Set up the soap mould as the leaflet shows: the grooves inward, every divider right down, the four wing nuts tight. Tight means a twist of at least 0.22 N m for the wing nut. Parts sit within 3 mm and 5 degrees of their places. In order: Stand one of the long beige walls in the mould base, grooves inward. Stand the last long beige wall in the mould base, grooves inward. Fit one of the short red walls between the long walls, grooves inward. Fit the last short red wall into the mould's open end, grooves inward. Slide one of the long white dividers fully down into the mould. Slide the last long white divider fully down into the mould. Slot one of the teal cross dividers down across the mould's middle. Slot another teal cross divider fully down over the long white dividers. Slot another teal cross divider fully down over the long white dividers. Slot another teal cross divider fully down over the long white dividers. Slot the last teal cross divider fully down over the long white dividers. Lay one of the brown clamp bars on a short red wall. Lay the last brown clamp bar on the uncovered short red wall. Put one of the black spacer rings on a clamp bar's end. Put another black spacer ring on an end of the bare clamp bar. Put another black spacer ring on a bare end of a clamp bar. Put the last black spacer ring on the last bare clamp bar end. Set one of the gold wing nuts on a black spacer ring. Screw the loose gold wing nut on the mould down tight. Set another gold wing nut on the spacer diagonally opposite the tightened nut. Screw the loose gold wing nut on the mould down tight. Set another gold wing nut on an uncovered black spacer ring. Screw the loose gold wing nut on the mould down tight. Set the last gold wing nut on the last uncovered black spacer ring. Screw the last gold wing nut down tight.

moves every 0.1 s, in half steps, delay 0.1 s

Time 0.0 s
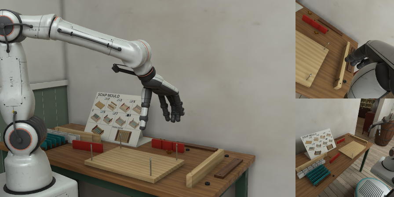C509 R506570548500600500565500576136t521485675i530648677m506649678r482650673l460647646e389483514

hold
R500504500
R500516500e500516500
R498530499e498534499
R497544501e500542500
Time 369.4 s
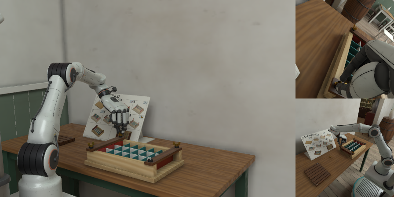C509 R462609662501600498578497438000t522555676i523581678m509562606r486557594l469555584e411528580

R499480497501480498500t499498501
R499492497500470500500t499495501
R500498496500464500500
R500496496501464498500t499497500
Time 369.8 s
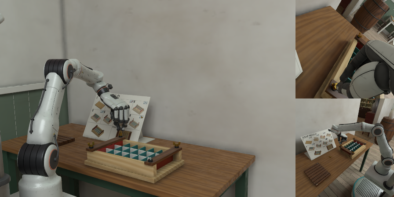C509 R462605662502600498588497452000t522555676i523581678m509562606r486557594l469555584e409524575

R498496496501462498500
R499496497501462498500t500499500
R499498497502462501500
R499498497502462501500
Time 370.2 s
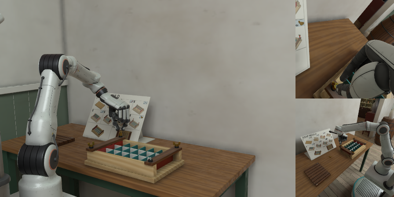C509 R462605662503600498598496479000t521552676i523581678m509562606r486557594l469555584e407519566

R500496496503462499500
R500496496503462499500
R500496496502464501500
R499498497502464501500
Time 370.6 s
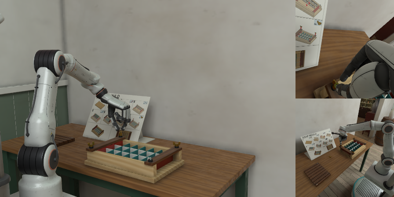C509 R462605662503600499600497508000t521552676i523581678m509562606r486557594l469555584e406515557

R499498497503462499500
R500498496503462499500
R502496497502462501500
R502496497502464501500
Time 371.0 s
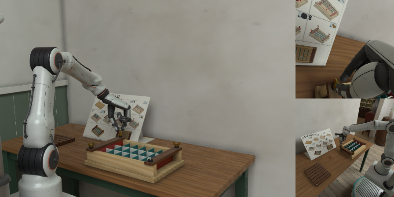C509 R462605662503600500593497537000t521552676i523581678m509562606r486557594l469555584e406512549

R502498497502464501500
R502496497503462499500
R499498497503462499500
R499498497502462501500
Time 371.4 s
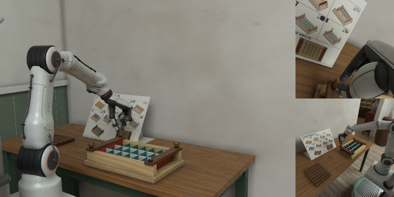C509 R462605662503600501579497562000t521552676i523581678m509562606r486557594l469555584e405511543

R502498497501462503500
R502496497502464501500
R501498498502462501500
R501498498502462501500
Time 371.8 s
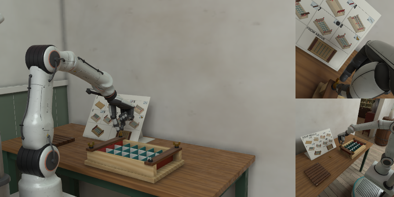C509 R462605662502600501558498582000t521552676i523581678m509562606r486557594l469555584e406510541

R501498498502462501500
R501498498502464501500
R501498498501462503500
R501498498501462503500
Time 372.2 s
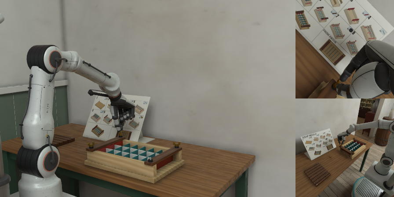C509 R462605662502600502532497595000t521552676i523581678m509562606r486557594l469555584e408511541

R501498498502462501500
R501496498502462501500
R499498497501462503500
R501498498500462504500
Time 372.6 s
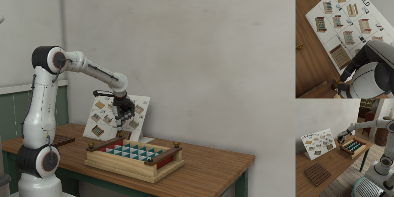C509 R462605662501600503499497600000t521552676i523581678m509562606r486557594l469555584e412512545

R500498500501462503500
R500498500501462503500
R499500497501462503500
R501500498499462502500
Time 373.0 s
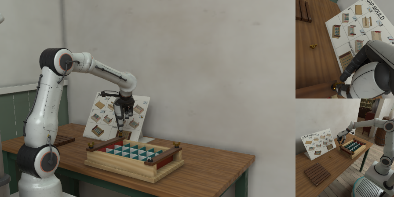C509 R462604662500600503474497596000t521552676i523581678m509562606r486557594l469555584e416514549

R501498498499462502500
R498498499498464503500
R499500497498464503500
R501500498499462502500
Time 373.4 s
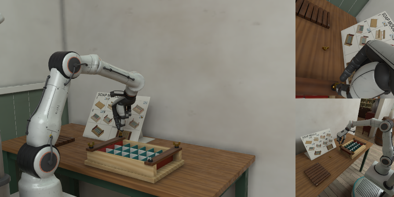C509 R462604662499600503447497585000t521552676i523581678m509562606r486557594l469555584e423517556

R501500498499462502500
R499498497499462502500
R499498497499464502500
R498500499499468502500
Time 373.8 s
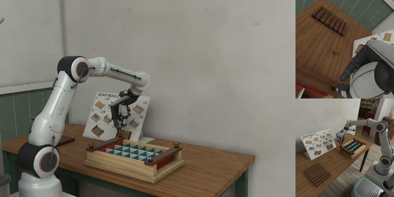C509 R462604662498600503425496567000t521552676i523581678m509562606r486557594l469555584e428522563

R498502499497476501500
R499502497497484501500
R501502498
hold
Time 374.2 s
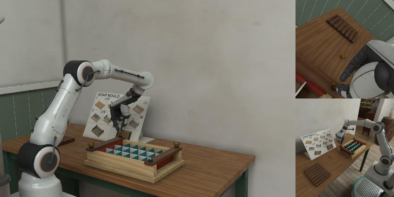C509 R462605662497600502414496551000t521552676i523581678m509562606r486557594l469555584e432526568

R499500497499500502500
hold
R499498497
hold
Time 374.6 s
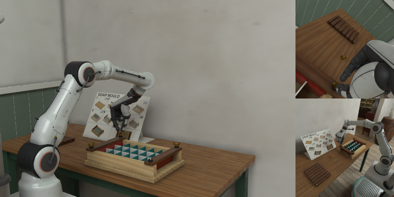C509 R462605662496600502414496550000t521552676i523581678m509562606r486557594l469555584e433527568

R499504497
R499512497
R498516499500504500500
R500512500500508500500
R501506498501520498500
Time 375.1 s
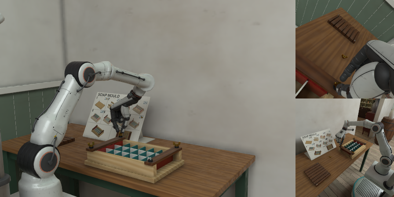C509 R462608662496600501415496552000t521552676i523581678m509562606r486557594l469555584e432527568

R499504497501532498500
R498500496503538499500
R499500497503538499500
R499498497501538498500
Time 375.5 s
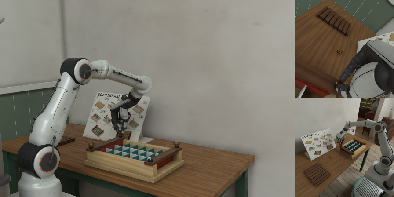C509 R462609662497600502429496571000t521551677i523581678m509562606r486557594l469555584e428521562

R499498497500540500500
R499498497501540498500
R499498497501538498500t501501500i500500501
R498498499503538499500
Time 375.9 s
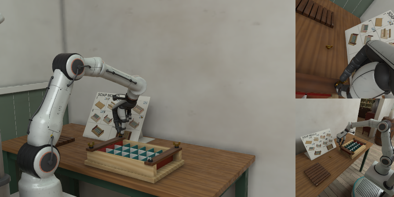C509 R462609662498600502453497588000t520551677i523581678m509562606r486557594l469555584e422517555

R498498499503538499500
R498498496501538498500t502502500
R497500498501538498500t502503500
R498500499501538498500
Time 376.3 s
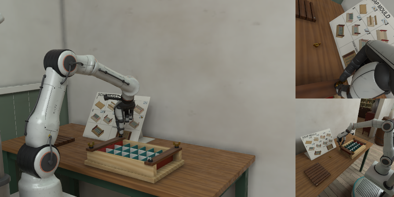C509 R462609662498600503476497597000t520550677i523582679m509562606r486557594l469555584e418514551

R498498499501538498500
R498500499499538497500t503503499i500499499
R498500499499538497500
R498500499501538498500t503503499
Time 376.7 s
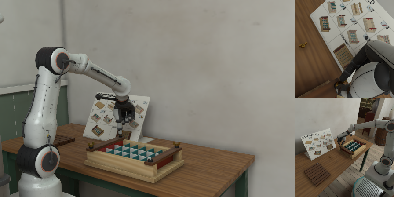C509 R462609662499600503509498600000t521551677i523582678m509562606r486557594l469555584e411512545

R498500499501538498500t502504499
R497500501499536497500
R497500501499536497500
R498500499499536497500
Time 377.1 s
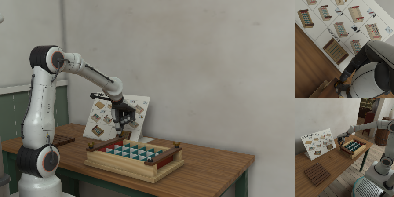C509 R462610662500600503534498594000t521551677i523582678m509562606r486557594l469555584e409511543

R497500501499536497500
R499500502499538497500
R500498500498538499500t503504499
R499498502498538499500
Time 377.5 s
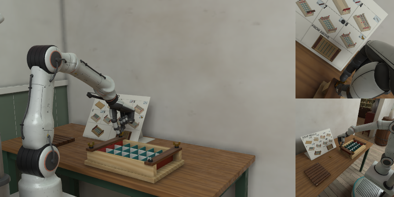C509 R462610662501600502559497581000t521551677i523582678m509562606r486557594l469555584e407511542

R499500502499538497500i500498500
R500498500499538497500t503504499
R499498502499538497500
R501500503499532497500
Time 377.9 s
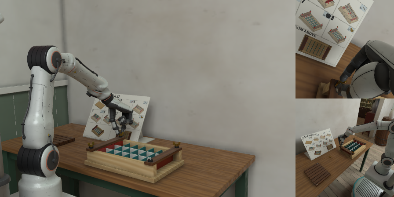C509 R462609662502600502579497561000t521551677i522582679m509562606r486557594l469555584e406511545

R502498501498524499500t503505499
R500498500500514500500i500499499
hold
hold
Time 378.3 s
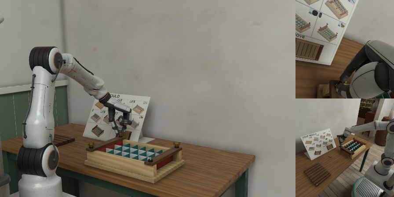C509 R462609662503600501589497545000t521551677i523581678m509562606r486557594l469555584e406512548

hold
R500498500498514499500
R500498500498528499500t503505498
R500498500500532500500
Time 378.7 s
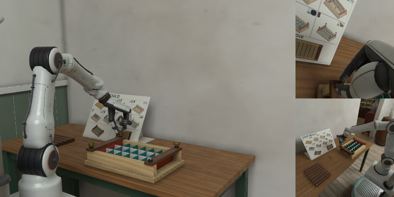C509 R462609662503600501592497538000t522552677i523581678m509562606r486557594l469555584e406513551

R500498500500534500500
R500498500500534500500i499500500
R502498501498532499500t502504499
R503498499498532499500
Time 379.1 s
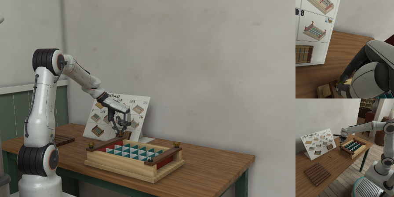C509 R462609662503600501599497517000t522552676i523581678m509562606r486557594l469555584e406514555

R503498499500532500500
R501498498500520500500
hold
Rt502504500
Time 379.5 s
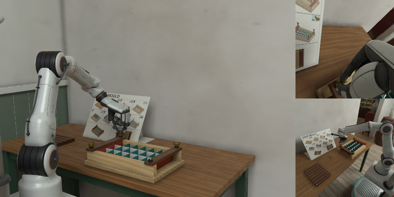C509 R462609662503600500600497496000t522552676i523581678m509562606r486557594l469555584e407516561

R503498499i500500501
R503498499500502500500
R503498499500514500500i499500500
R503498499500526500500
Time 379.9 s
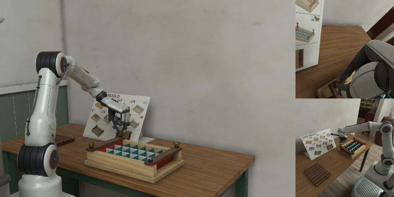C509 R462609662503600499600497496000t521552677i523581679m509562606r486557594l469555584e407517562

R503500499500532500500
R503500499500534500500
R503498499500534500500
R503498499498534499500
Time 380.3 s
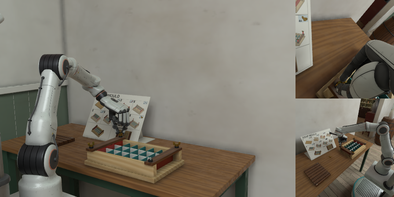C509 R462609662503600499596497474000t521552677i522581678m509562606r486557594l469555584e408520568

R504500498498532499500
R504500498500530500500t503505498
R504500498500520500500
hold
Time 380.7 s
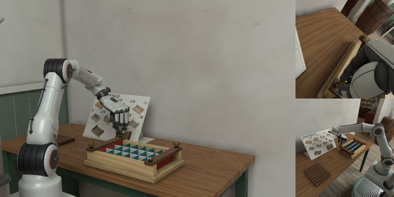C509 R462609662503600498587496452000t521551677i522581678m509562606r486557594l469555584e409524576

hold
Rt504505499
R504498498500502500500i500499500
R502498497500514500500
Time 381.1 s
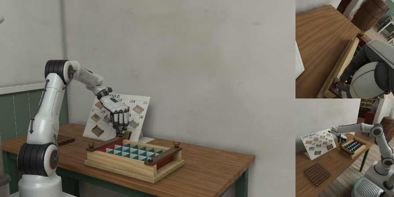C509 R462609662503600498586496449000t521552676i522581678m509562606r486557594l469555584e410525577

R502498497500526500500
R502500497500532500500t504505499
R502500497500534500500i500499499
R504500498499534502500
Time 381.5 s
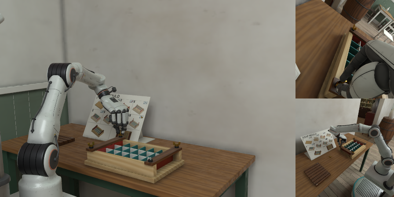C509 R462609662503600498574496433000t521552677i522581679m509562606r486557594l469555584e411529581

R504500498499534502500
R502500497500534500500
R502500497500530500500
R502500497500520500500
